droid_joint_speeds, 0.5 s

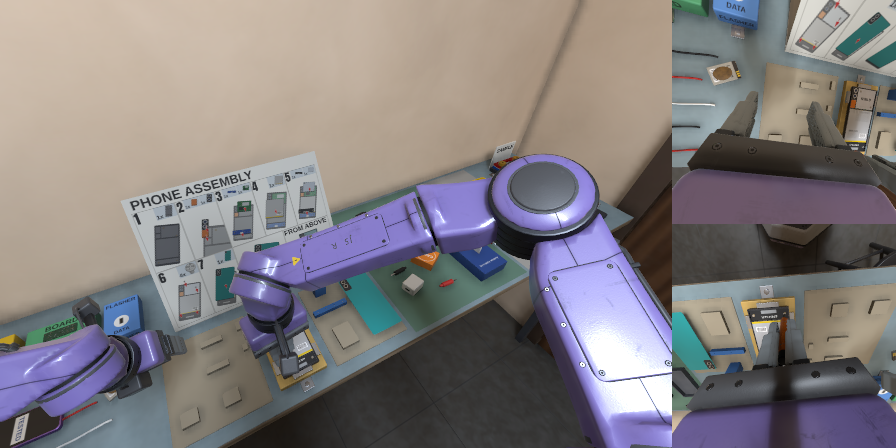R joints 112 13 63 102 86 77 -142, 422 14 895, 0 0 -100, -36 93 0, 11. L joints 141 55 26 137 47 57 85, 456 224 909, 49 -3 -87, 22 -96 15, 70. Torso joints 726. Base. Camera 132 -19 1449, 73 -17 -66, -22 -97 0

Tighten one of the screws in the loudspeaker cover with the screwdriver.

[-0.02, -0.01, 0.00, -0.01, -0.02, -0.01, 0.73, 1.00, 0.00, 0.00, 0.00, 0.00, 0.00, 0.00, 0.00, 0.26, 0.001, 0.000, 0.000, 0.000]
